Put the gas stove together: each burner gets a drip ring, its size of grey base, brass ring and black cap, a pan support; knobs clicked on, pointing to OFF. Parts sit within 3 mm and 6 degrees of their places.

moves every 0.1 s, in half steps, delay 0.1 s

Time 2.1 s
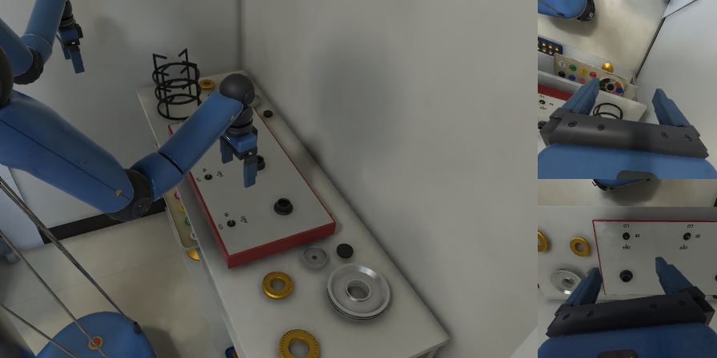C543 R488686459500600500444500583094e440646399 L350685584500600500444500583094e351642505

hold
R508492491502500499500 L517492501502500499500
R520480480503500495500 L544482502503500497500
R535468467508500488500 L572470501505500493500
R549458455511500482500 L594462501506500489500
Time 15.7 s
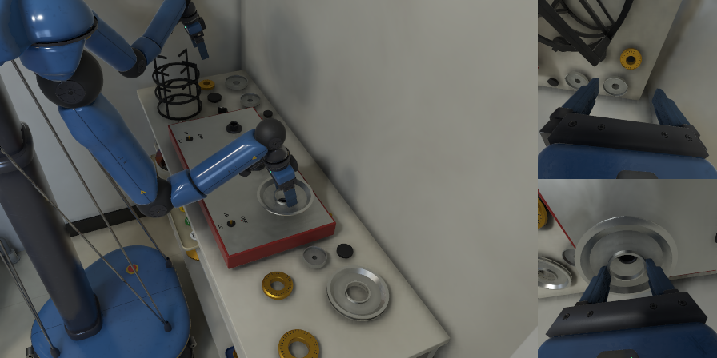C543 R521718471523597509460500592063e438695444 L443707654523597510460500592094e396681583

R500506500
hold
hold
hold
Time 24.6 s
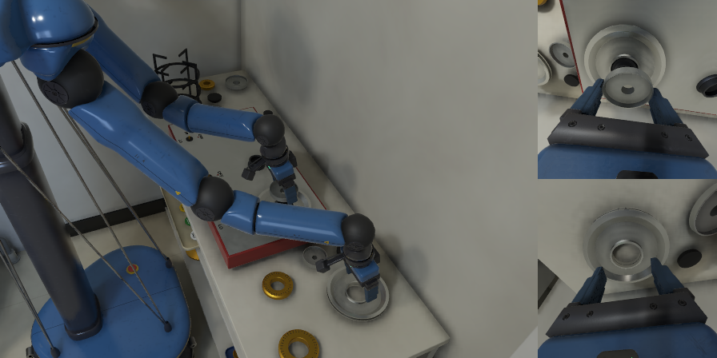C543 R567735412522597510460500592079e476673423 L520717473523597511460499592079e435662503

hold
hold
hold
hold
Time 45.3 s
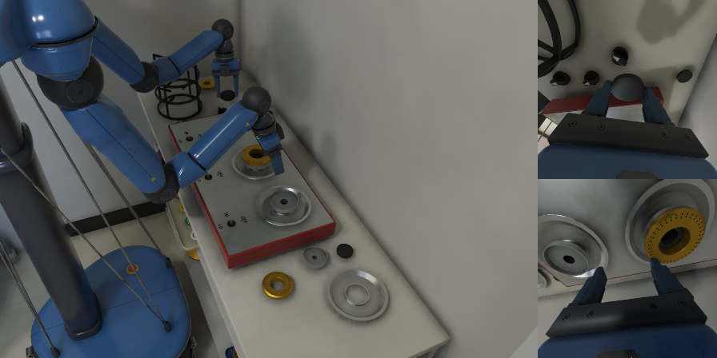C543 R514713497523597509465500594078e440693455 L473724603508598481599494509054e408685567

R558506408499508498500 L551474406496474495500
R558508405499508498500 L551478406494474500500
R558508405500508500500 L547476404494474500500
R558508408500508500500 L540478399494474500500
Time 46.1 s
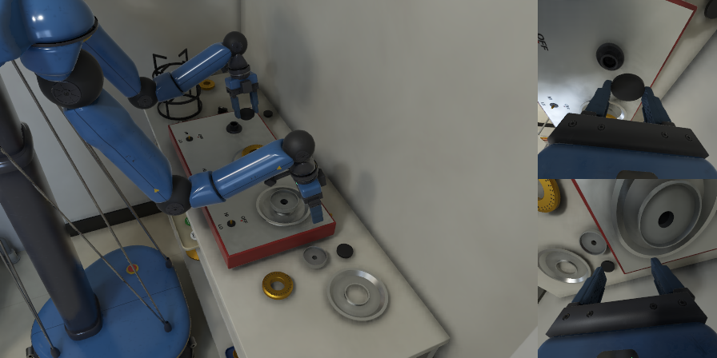C543 R540717456524597507476499597079e451690443 L491714559516597480588495547054e411688550

R556522409499506498500 L523480395497476505500
R556522409499508498500 L522480397497478505500
R556522409499508498500 L522482397498480504500
R556522409499506498500 L523484395498480501500
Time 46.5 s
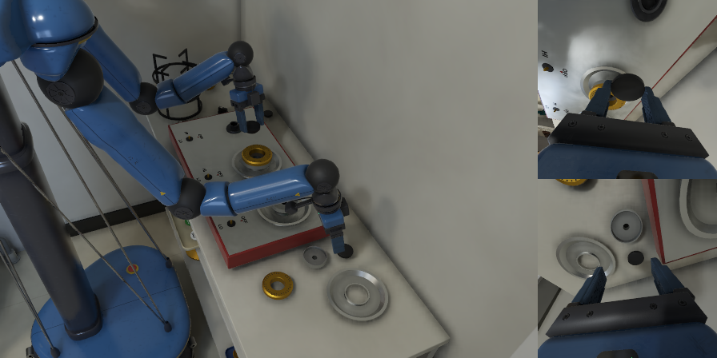C543 R552722436524597505481499598079e459686436 L496710536516597481578499562054e414687541

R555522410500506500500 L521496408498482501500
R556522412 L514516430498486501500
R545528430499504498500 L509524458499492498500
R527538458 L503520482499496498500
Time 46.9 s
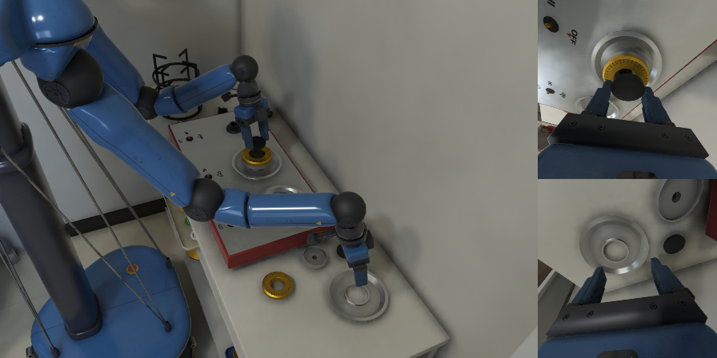C543 R564728416524597505484499599079e470678427 L500711517517597483570500571054e417686533

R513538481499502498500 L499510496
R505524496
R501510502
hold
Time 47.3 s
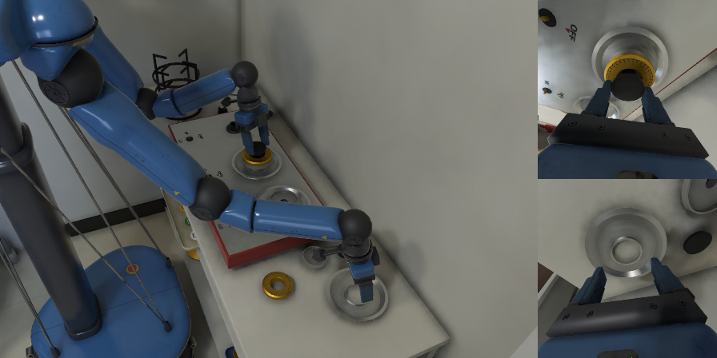C543 R567735412525597504485500599079e474674425 L500713516518597483569500572054e416687532

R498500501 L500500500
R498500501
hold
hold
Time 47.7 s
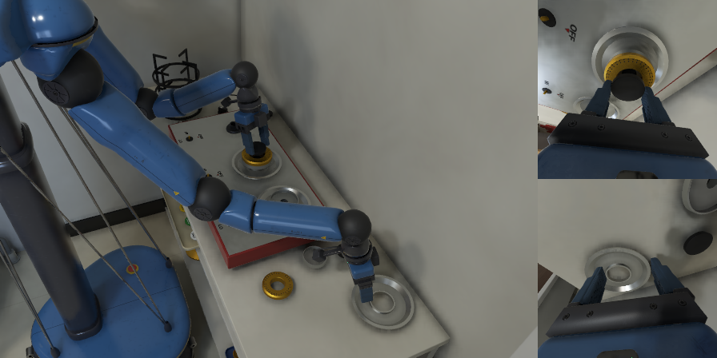C543 R567735412525597504485500599079e474674425 L500713516518597483569500572054e416687532

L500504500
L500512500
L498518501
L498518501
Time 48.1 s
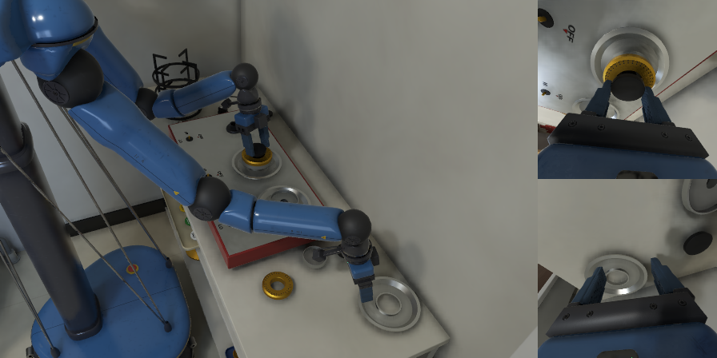C543 R567735412525597504485500599079e474674425 L500715516518597483570500572054e416687532

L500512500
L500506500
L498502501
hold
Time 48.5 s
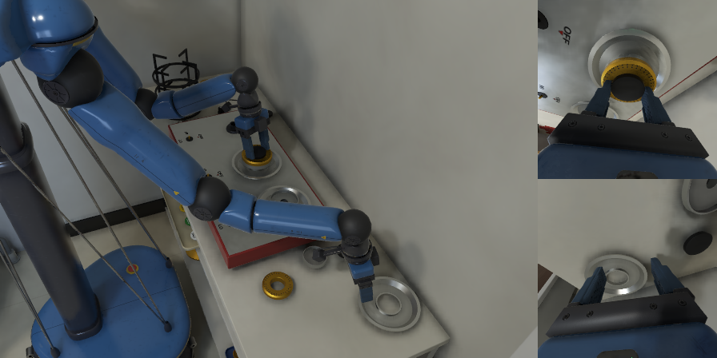C543 R567735412525597504485500599079e474674425 L500718516518597483570500572054e415687532

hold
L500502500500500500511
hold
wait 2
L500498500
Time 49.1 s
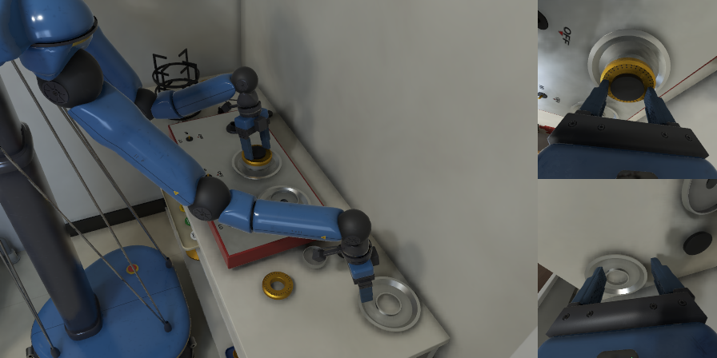C543 R567735412525597504485500599079e474674425 L500718516518597483569500572065e415687532

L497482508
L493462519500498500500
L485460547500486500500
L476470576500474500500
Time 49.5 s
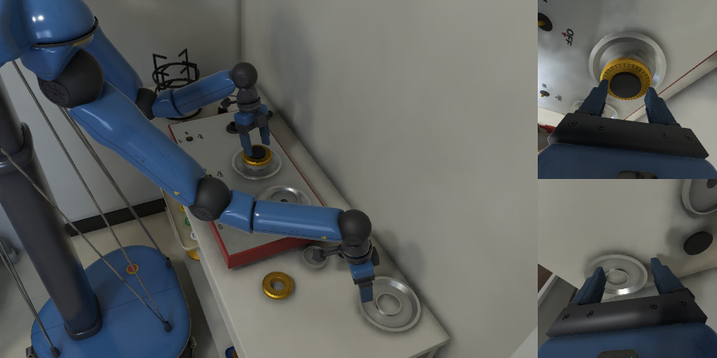C543 R567735412525597504485500599079e474674425 L500714518518597483569500572065e415687533

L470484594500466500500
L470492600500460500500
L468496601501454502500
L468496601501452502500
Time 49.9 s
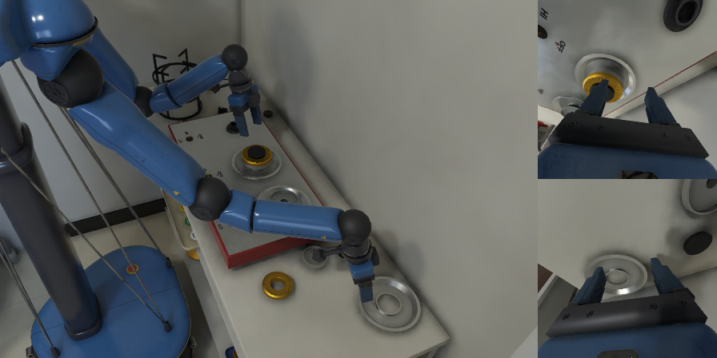C543 R567735412525597504485500599079e474674425 L494709538522597488549500587065e411689539

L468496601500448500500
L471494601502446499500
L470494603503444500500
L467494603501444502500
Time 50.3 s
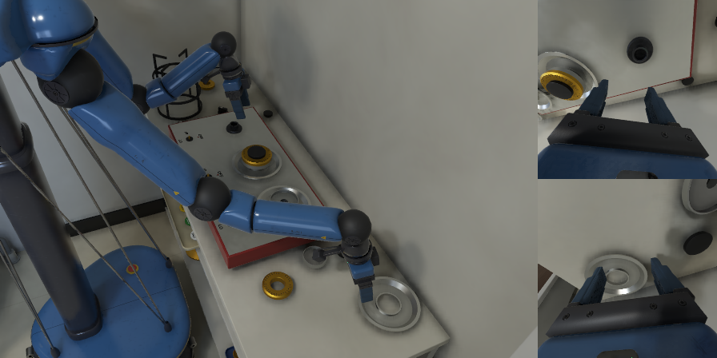C543 R567735412525597504485500599079e474674425 L486708563525597499506500600065e405691546

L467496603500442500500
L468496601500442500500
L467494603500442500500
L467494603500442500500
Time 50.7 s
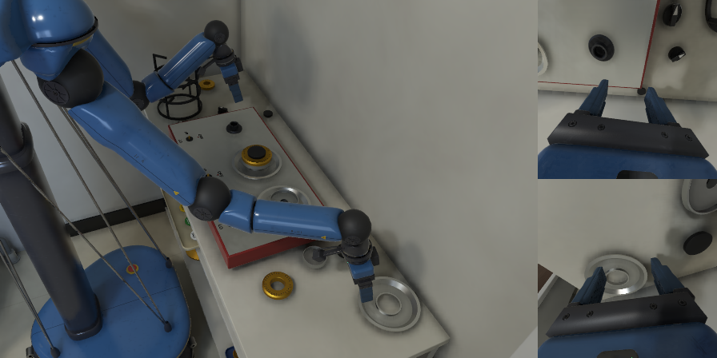C543 R567735412525597504485500599079e474674425 L480707583524597508468500595065e404691550

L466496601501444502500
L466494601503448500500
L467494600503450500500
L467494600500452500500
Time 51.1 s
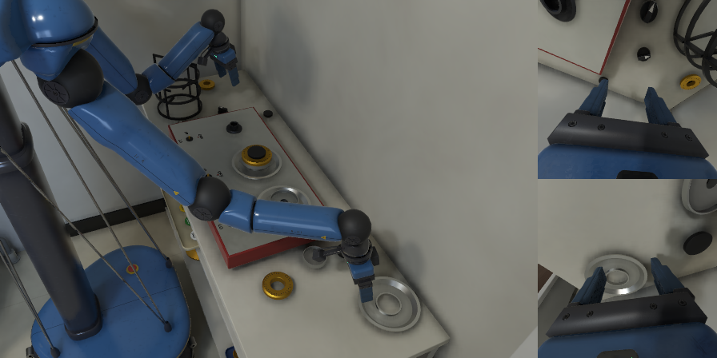C543 R567735412525597504485500599079e474674425 L472706609517597518428500569065e405689560

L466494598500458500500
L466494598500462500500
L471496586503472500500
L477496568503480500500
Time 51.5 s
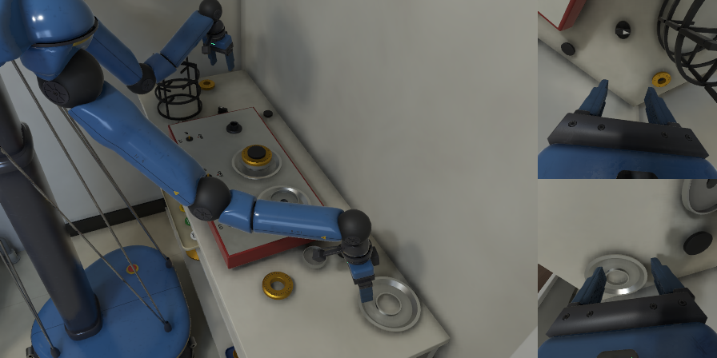C543 R567735412525597504485500599079e474674425 L465705628511597521411500546065e406685568

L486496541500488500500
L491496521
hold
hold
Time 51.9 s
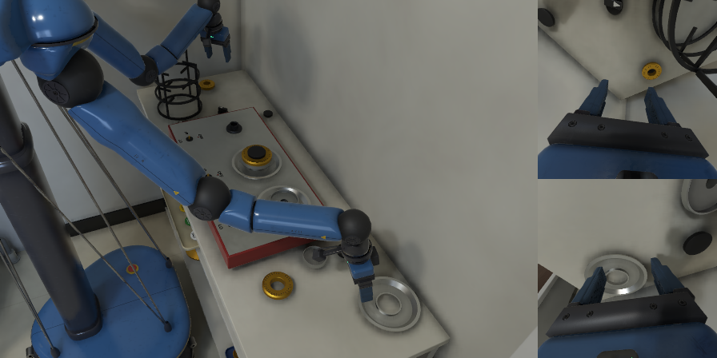C543 R567735412525597504485500599079e474674425 L462705639509597523407500536065e406682573

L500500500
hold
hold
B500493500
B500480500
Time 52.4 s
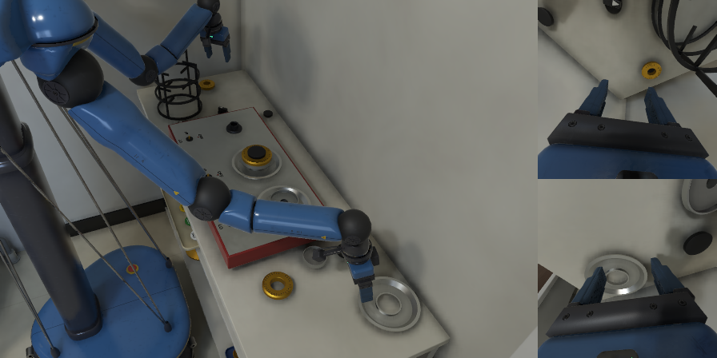C543 R567735412525597504485500599079e474674425 L462705639509597523407500537065e406682573

B500465501
B501455501
B501452500
B501455500
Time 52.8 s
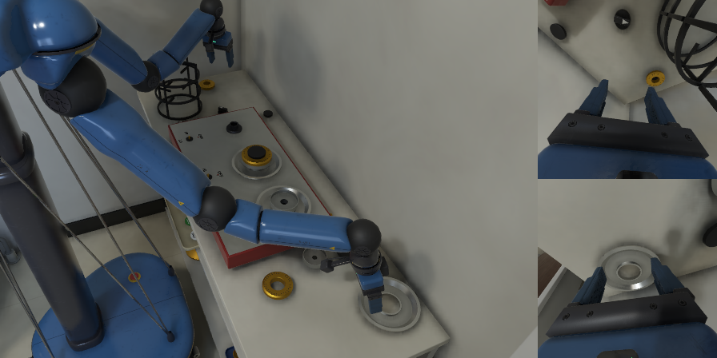C543 R572734401525597503485500599079e479675413 L466705628509597523407500536065e412682561

B500464501
B500478501
B500493501
hold
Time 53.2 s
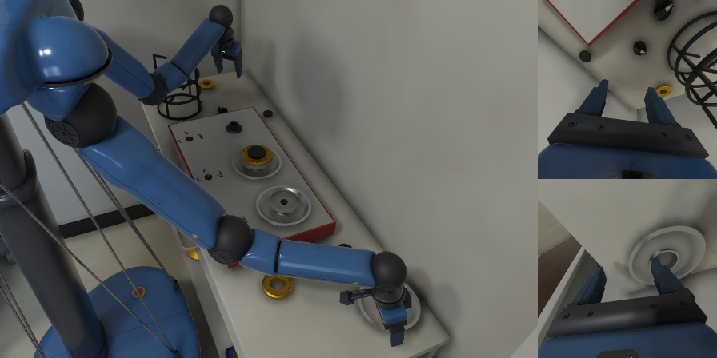C543 R580736384524597505485499599079e486674398 L474704611509597524407499536065e418682546

hold
hold
hold
hold
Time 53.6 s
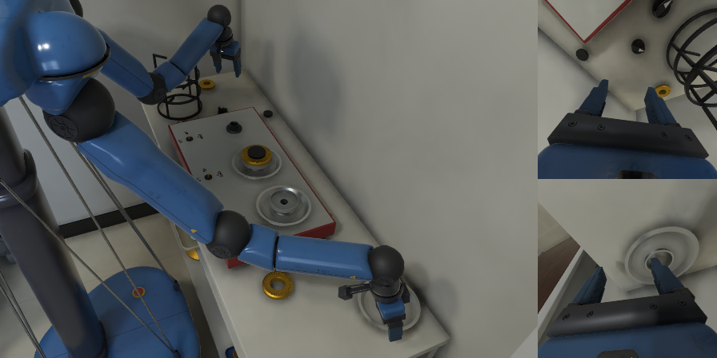C543 R579735387525597504485500599079e486674399 L472705613509597523407500536065e418682547

hold
hold
hold
hold
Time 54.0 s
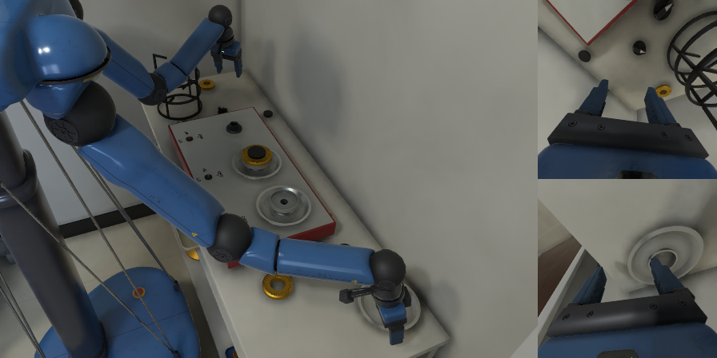C543 R579735385525597504485500599079e486674398 L473705612509597523407500536065e418682546

R506496516500504500500
R512494532500510500500
R515492545500516500500
R519492555500522500500
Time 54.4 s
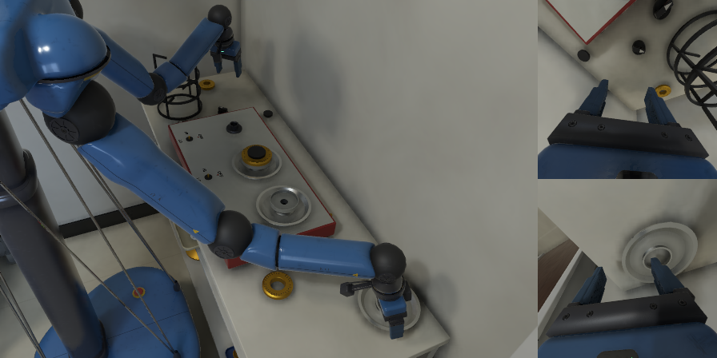C543 R580734389525597503489500599079e487674400 L473705612509597523407500536065e418682546

R519494555500524500500
R516498549500522500500
R513504539500518500500
R508508528500512500500
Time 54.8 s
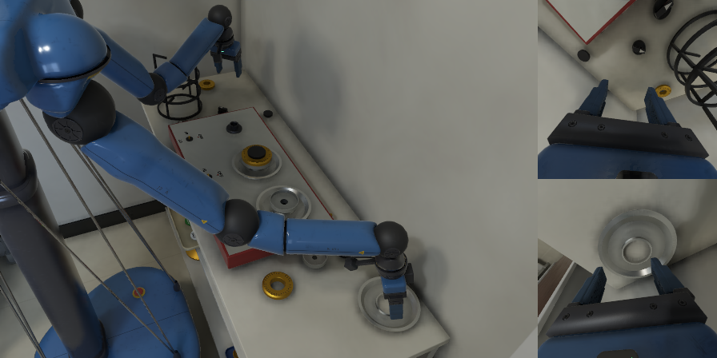C543 R584734401525597499506500600079e490671406 L473705612509597523407500536065e418682546

R506506513
R502504506
R500502503
hold
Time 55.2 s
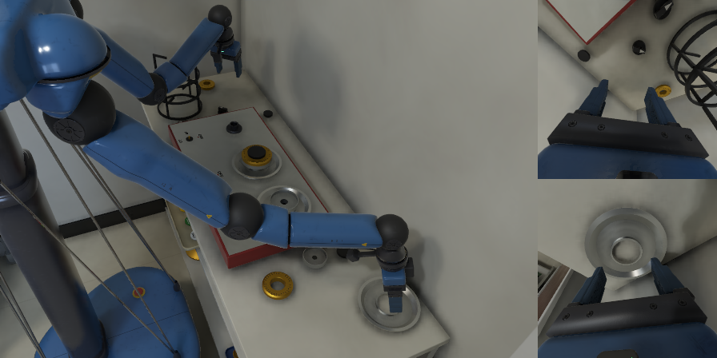C543 R586735405525597497511500599079e492670408 L473705612509597523407500536065e418682546

hold
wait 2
R499500498500502500500
hold
R499498498
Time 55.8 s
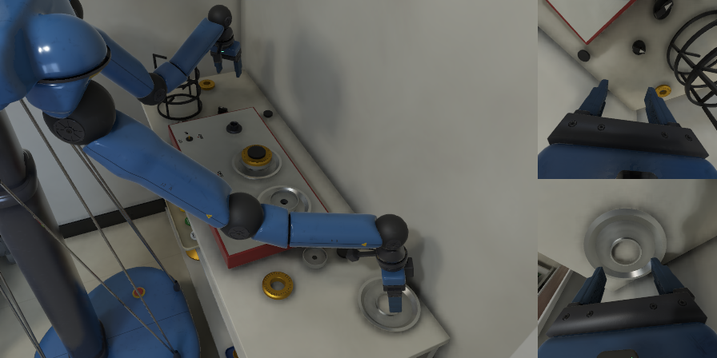C543 R586735405525597497511500599079e492670408 L473705612509597523407500536065e418682546

hold
hold
hold
R500524500
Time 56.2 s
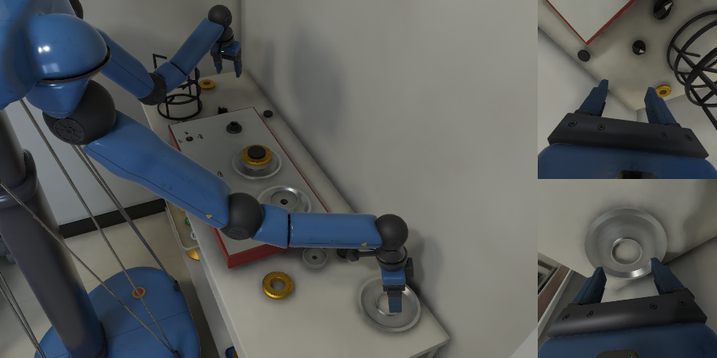C543 R586735405525597497512500599079e492670408 L473705612509597523407500536065e418682546

R500548500
R500550500
R502538499502498499460
R499522498502498499460
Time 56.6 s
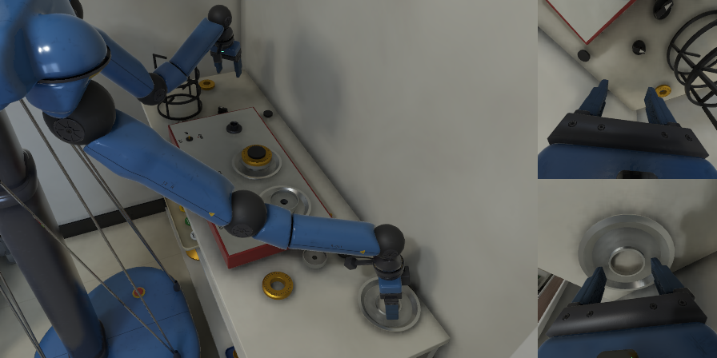C543 R586744405524597497511500599079e494668408 L473705612509597523407500536065e418682546

R499506498500500500460
R500498500500502500460
R500498500500500500490
R500498500500500500490
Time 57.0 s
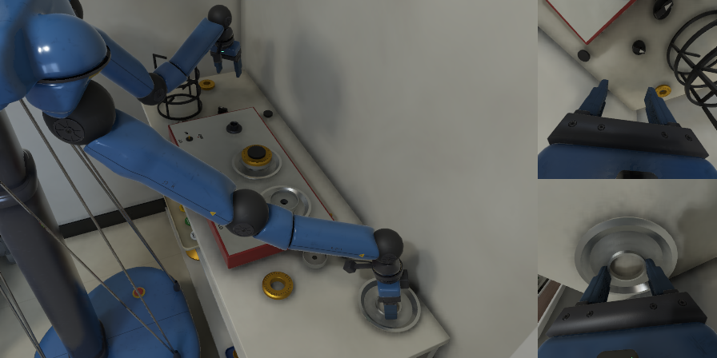C543 R586746405525597498511499599062e494667408 L473705612509597523407500536065e418682546

R498496501500500500490
R491482505500498500500
R481466509500490500500
R469462516500468500500
R460468521500446500500
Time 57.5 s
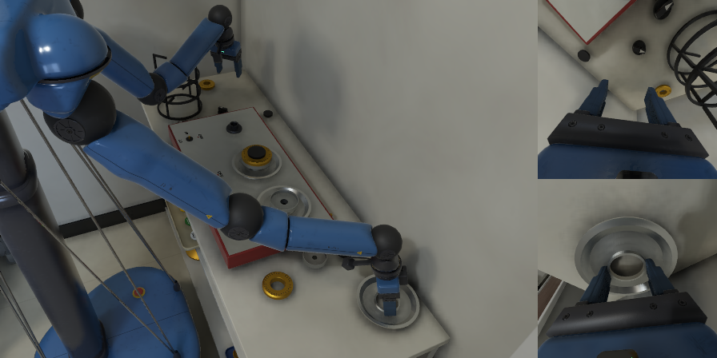C543 R583741406525597499505500600062e488674408 L473705612509597523407500536065e418682546

R456478522500444500500
R460484521500456500500
R475492514500476500500
R487496506500492500500
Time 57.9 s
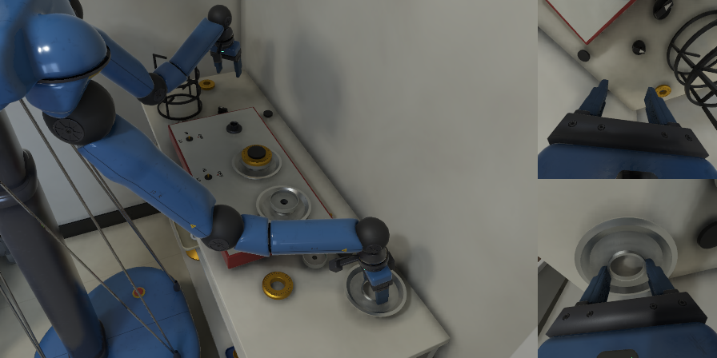C543 R575737410524597507471500596062e481680408 L473705612509597523407500536065e418682546

hold
hold
hold
R500494500 L500494500
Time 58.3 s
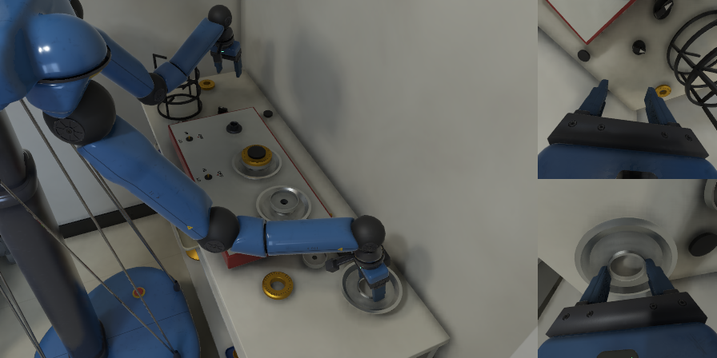C543 R573736411524597508467500595062e479681408 L473705612509597523407500536065e418682546

R500482500e502482499 L500482500e500484500
R500470500e500466500 L500470500e499468498
R500466500e500464500 L499468498e499466498
R497478500e500476500 L497478500e499478498
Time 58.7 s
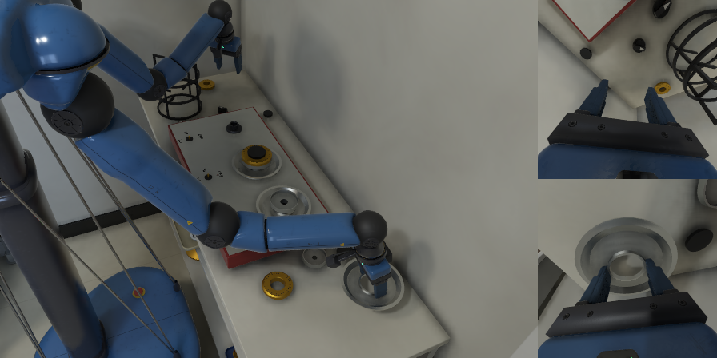C543 R574732411524597508467500595062e480677408 L473700612509597523407500536065e418679547

hold
L500500500
hold
hold
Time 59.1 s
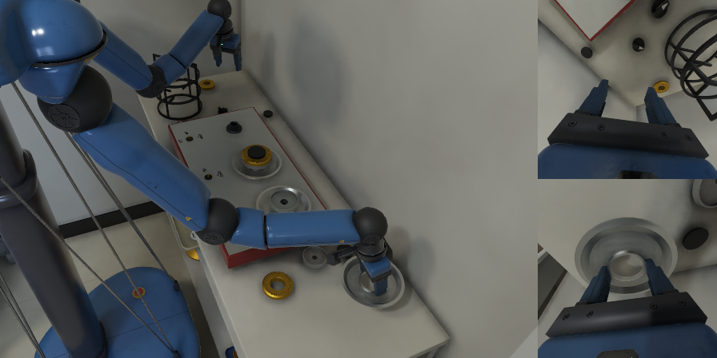C543 R573730411524597508467500595062e479674408 L473698612509597523407500536065e418676546

hold
R484488522500498500500
R470478547500496500500
R457472569500494500500
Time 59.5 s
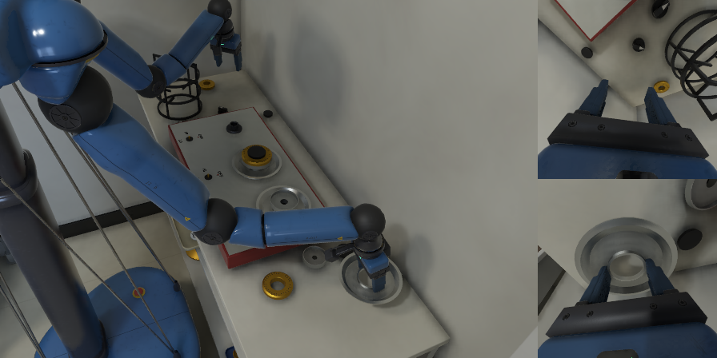C543 R570728416524597509466500594062e476677410 L473698612509597523407500536065e418676546

R450468583500494500500
R447466588500492500500
R445466590501492502500
R445466590501490502500
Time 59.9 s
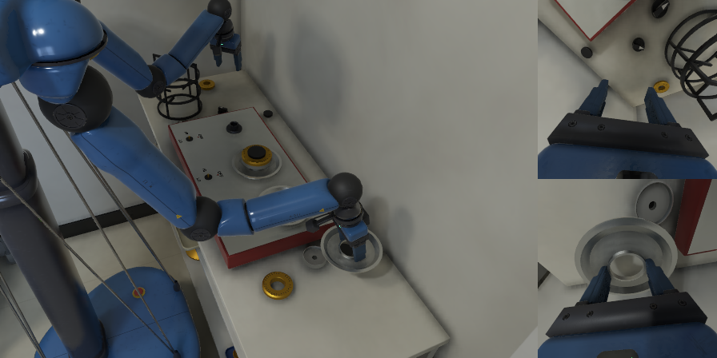C543 R560721433524597509462500592062e470680415 L473698612509597523407500536065e418676546

R445468587501490502500
R445470590501490502500
R444472591500488500500
R444478591500488500500
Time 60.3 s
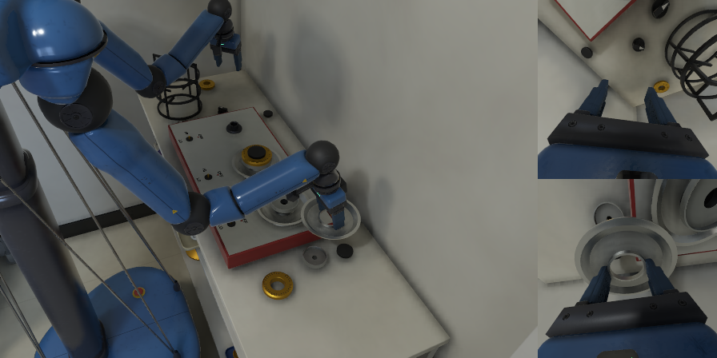C543 R547714455522597512454500589062e462683423 L473698612509597523407500536065e418676546

R444484591501488502500
R444486591501488502500
R445488592500488500500
R442488592500488500500
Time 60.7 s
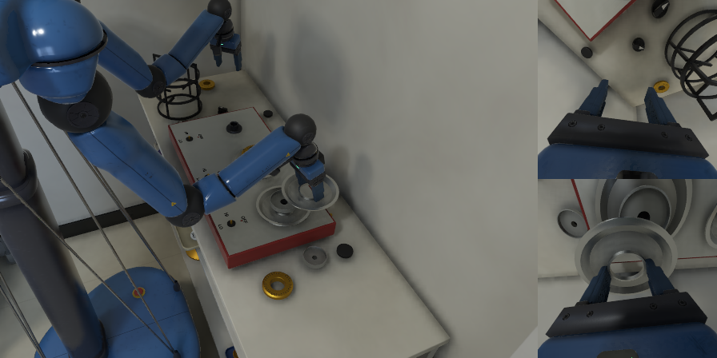C543 R536711473521597513447500585062e459684428 L473698612509597523407500536065e418676546

R442486592500488500500
R442488592501488502500
R442490592501486502500
R445492592500486500500
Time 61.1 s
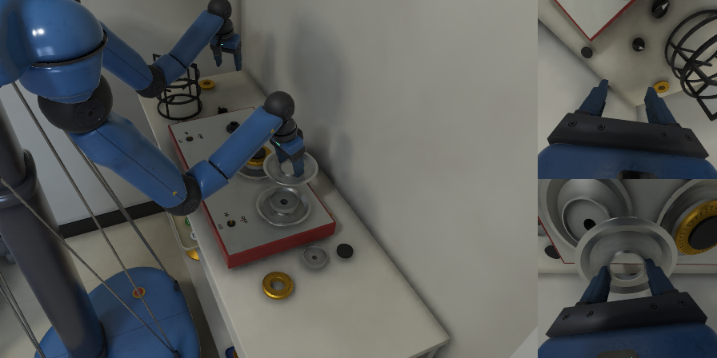C543 R523709494520597515439500579062e456683435 L473698612509597523407500536065e418676546

R445496592500488500500
R442498592501488502500
R442498592503488500500
R442498592502488499500
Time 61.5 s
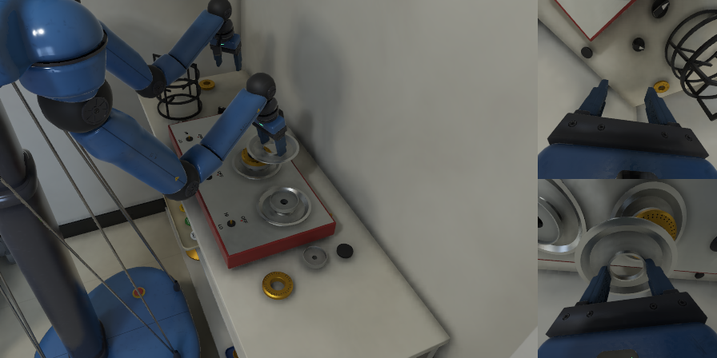C543 R510708514518597517432500573062e454680445 L473698612509597523407500536065e418676546

R442498592500488500500
R444498591501490502500
R444500591501490502500
R444504591500490500500
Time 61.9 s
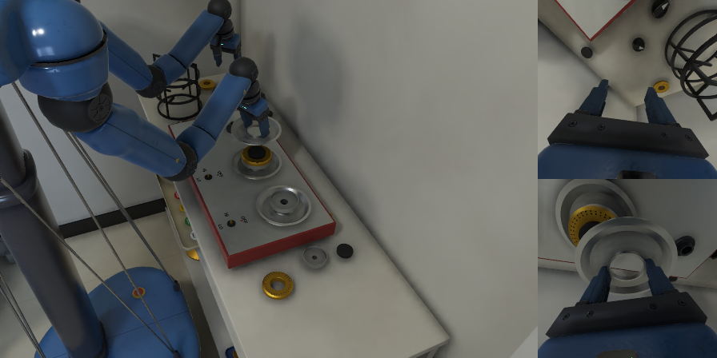C543 R498708535516597518426500567062e452675456 L473698612509597523407500536065e418676546

R444510591502490499500
R442518589503492500500
R447526585501492502500
R460538567500494500500
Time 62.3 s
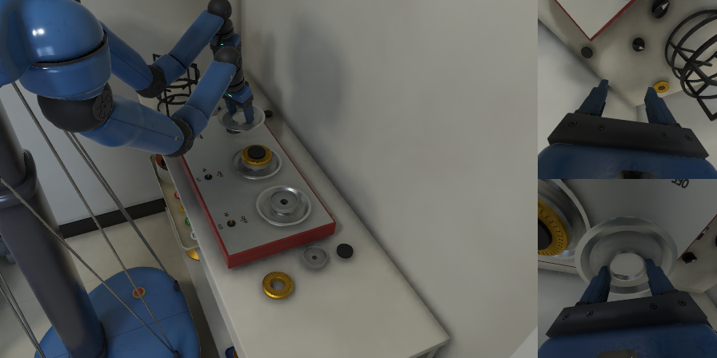C543 R485712555515597519422500562062e448667468 L473698612509597523407500536065e418676546

R474544543502494499500
R487534522
R497518505
R500506500
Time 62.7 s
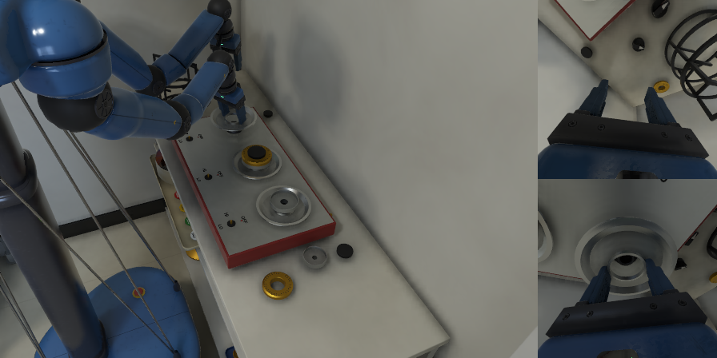C543 R480720564515597520419500559062e447660476 L473698612509597523407500536065e418676546

hold
hold
hold
hold
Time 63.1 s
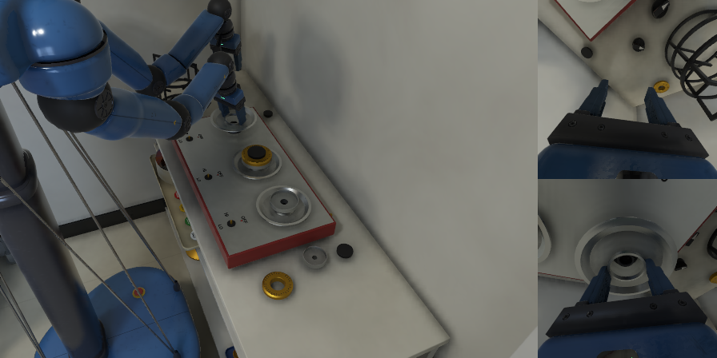C543 R480720564515597520419500559062e447660476 L473698612509597523407500536065e418676546

hold
R502498499
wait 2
R500500500
hold
R500502500
R500516497
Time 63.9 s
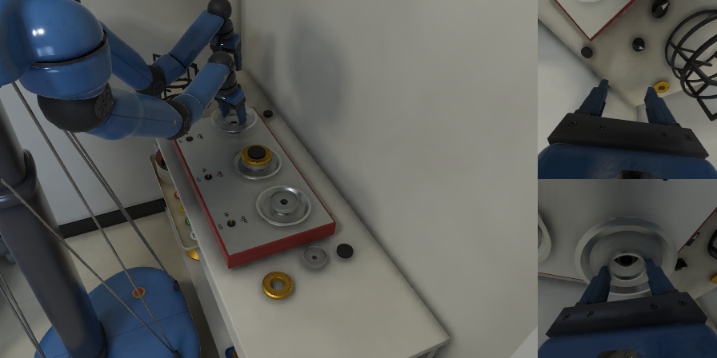C543 R480720564515597520420500559062e447659476 L473698612509597523407500536065e418676546

R500532497
R500534500
R500526500
R499516498
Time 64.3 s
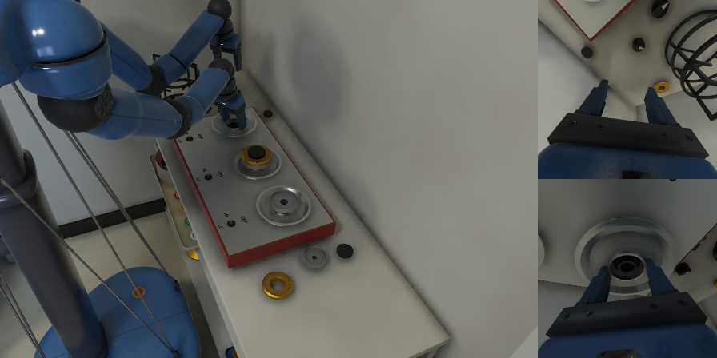C543 R480726564515597520420500559062e447659477 L473698612509597523407500536065e418676546

R499508498
R500502500
R500500500
hold
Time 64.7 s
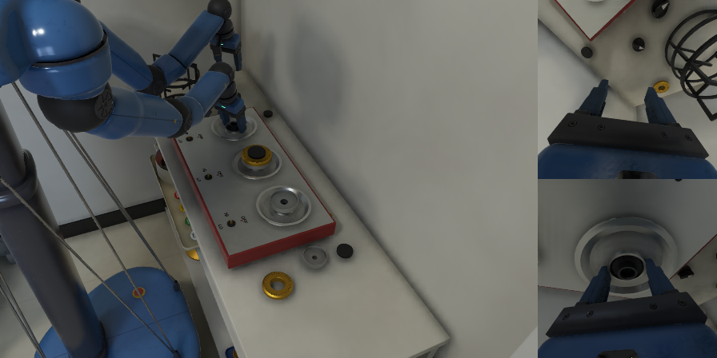C543 R480728564515597520420500559062e447659477 L473698612509597523407500536065e418676546

hold
R500498500500500500513
hold
hold
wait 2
